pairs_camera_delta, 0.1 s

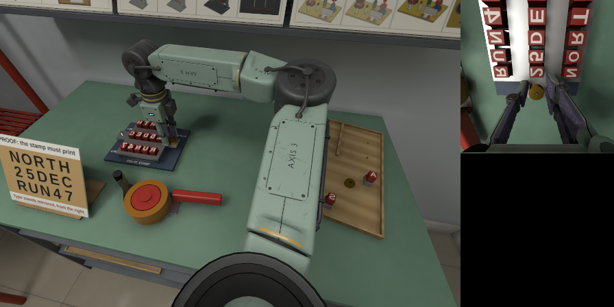R -198 -54 673, 0 65 76, 18 -74 64, 30. Base. Head 12 49. Camera 1335, 0 -65 -76

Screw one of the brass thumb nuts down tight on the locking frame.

position x=+0 y=+4 z=-2 rotation rx=+0.3 ry=+0.0 rz=+0.2 grip=-1 | base forward=+0 left=+0 turn_left=+0.0
